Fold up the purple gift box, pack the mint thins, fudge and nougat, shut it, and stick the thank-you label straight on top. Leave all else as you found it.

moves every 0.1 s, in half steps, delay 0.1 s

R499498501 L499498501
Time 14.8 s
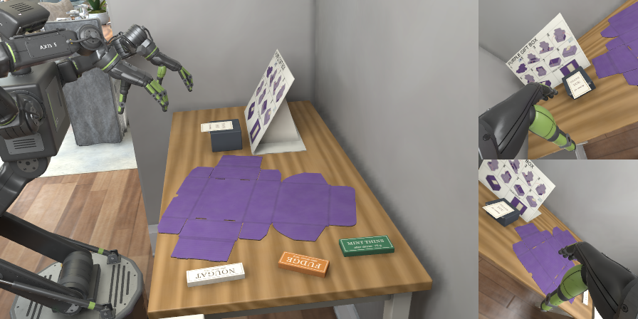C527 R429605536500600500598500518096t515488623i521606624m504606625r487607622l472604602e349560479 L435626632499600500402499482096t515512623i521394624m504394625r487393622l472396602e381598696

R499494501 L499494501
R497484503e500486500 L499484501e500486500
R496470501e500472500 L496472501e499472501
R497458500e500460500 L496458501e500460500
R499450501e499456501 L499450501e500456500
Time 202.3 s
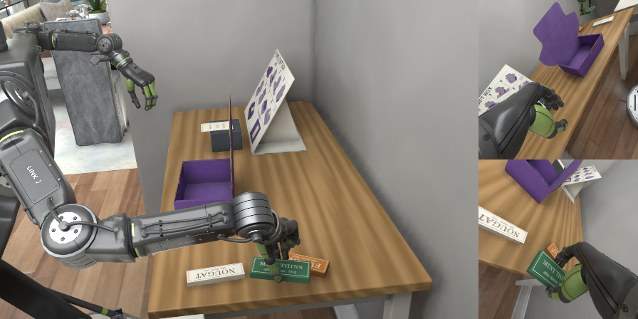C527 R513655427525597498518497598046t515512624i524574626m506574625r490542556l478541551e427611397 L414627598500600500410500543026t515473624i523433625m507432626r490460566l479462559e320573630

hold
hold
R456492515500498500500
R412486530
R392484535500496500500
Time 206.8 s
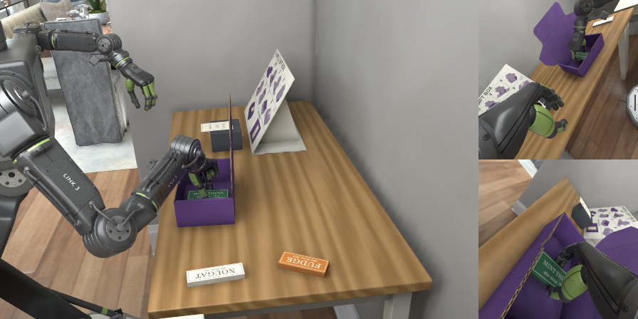C527 R468670526524597503498498600046t515512625i523574626m506574625r490543556l478542551e426637435 L414627599500600500410501543026t515473624i523433625m507432626r490460566l479462559e320573630

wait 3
R500500497t500511499i500495499m500494498
Rt501500500i500499500m500499500
Rt500498500i500502500m500502500
Rt500496500i500504500m500504500
Rt500491500i500513500m500513500r500499502l500499501
Rt500483499i500522499m500522499r500498506l501498505
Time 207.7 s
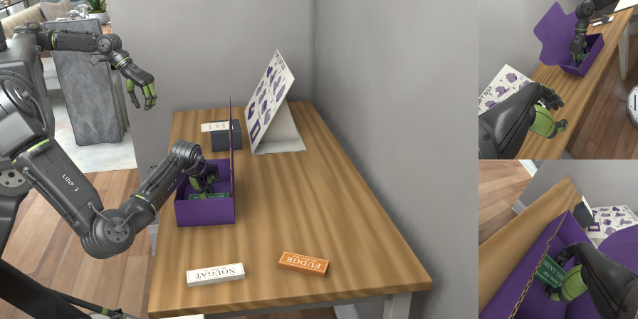C527 R468672526524597503499498600053t515509625i523577626m506577625r490543556l478542551e425638435 L414627599500600500410501543026t515473624i523433625m507432626r490460566l479462559e320573630

Rt500490500i500517500m500517500r500499504l500499503
R499496499r500499503l501498505
Rt500501500i501501500r500499505l501499504
Rl501499504
Rt500501500r500500504
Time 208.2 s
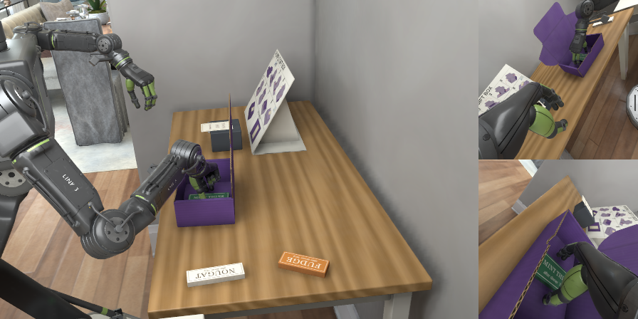C527 R468672526524597503499498600083t515497624i523596626m506596625r490540563l479539557e425638435 L414627599500600500410501543026t515473624i523433625m507432626r490460566l479462559e320573630

Rl500500501
R499494499l500500501e497504503
R499488499e499502504
R499462499e508496503
R500424497
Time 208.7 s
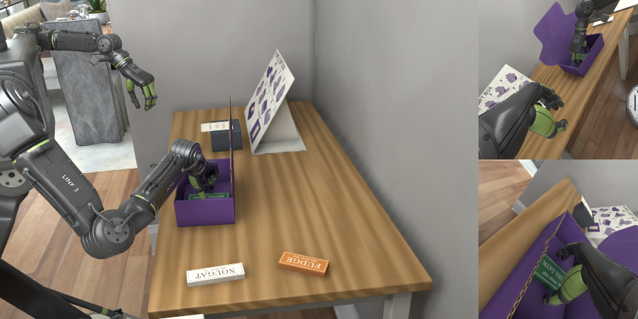C527 R468670526524597503498498600083t515498624i524596625m506596625r490540566l479539560e425638435 L414627599500600500410501543026t515473624i523433625m507432626r490460566l479462559e320573630

R500404489
R500400477500502500500
R499422453501504501500
R496458421501506501500
R496486398500510500500
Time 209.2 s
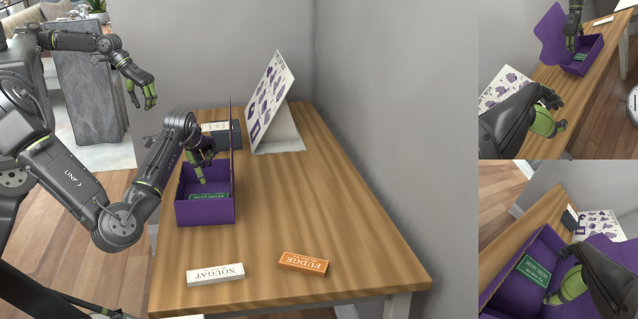C527 R468648519524597503500497600083t515498625i524596625m506596625r490540566l479539560e431633433 L414627599500600500410501543026t515473624i523433625m507432626r490460566l479462559e320573630

R496496392500510500500
R496498392499510501500
R496498395499510501500e453474411
R496498395500510500500e446466413
R495498394500510500500e444454410
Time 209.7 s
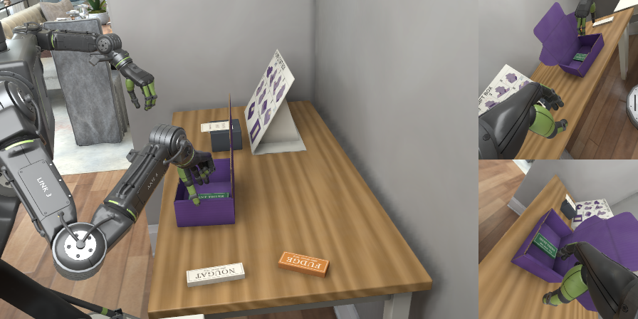C527 R468647490524597501510497599083t515498625i524596625m506596625r490540566l479539560e421627408 L414627598500600500410501543026t515473624i523433625m507432626r490460566l479462559e320573630

R499498395500510500500e445444414
R506500397499512501500e446444427
R530504410499512501500
R563510436500510500500
R588514459500510500500
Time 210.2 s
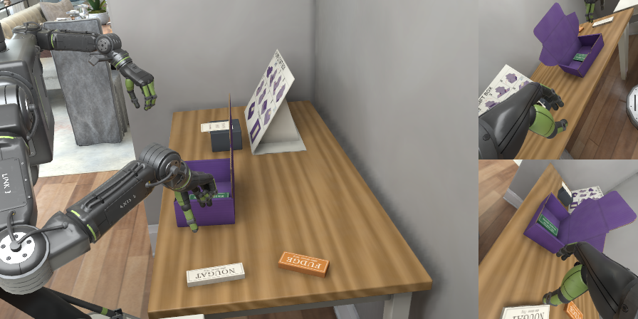C527 R472648464524597498520497598083t515498625i524596625m506596625r490540566l479539560e408614388 L413627598501600500410501543026t515473624i523433625m507432626r490460566l479462559e320573630

R600516471497512500500
R601518475497512500500
R599516476499510499500
R597516476500510497500
R597516476500510497500
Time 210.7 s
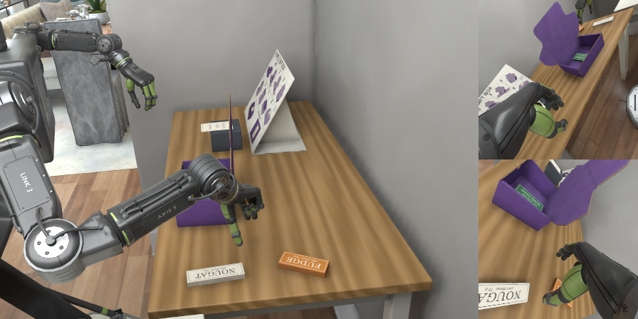C527 R499652457524597496529497596083t515498625i524596625m506596625r490540566l479539560e418617396 L414627598500600500410500543026t515473624i523433625m507432626r490460566l479462559e320573630

R598516478500510500500
R601514478499510499500
R589514480499510499500
R570510483499508499500
R544506488
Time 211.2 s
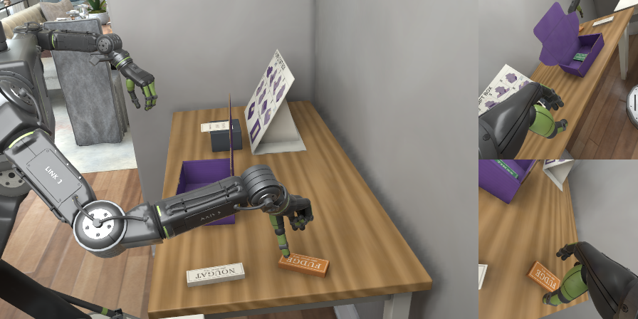C527 R524657451522597494538497593083t515498625i524596625m506596625r490540566l479539560e434617410 L414627598500600500410500543026t515473624i523433625m507432626r490460566l479462559e320573630

R518502496
R501498499
hold
hold
R500518503t500504500i500495500m500495500
